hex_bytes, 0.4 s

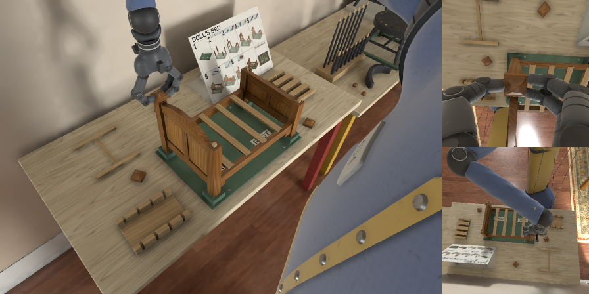R -181 649 746, 1 100 1, 73 -2 68, 36, tips 0 -30 158, 15 29 160, -15 29 160. Base. Camera 1694, 2 77 64, 100 -2 0

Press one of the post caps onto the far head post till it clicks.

7F97FB86C800800800DD0800800800800800800800800800800800800
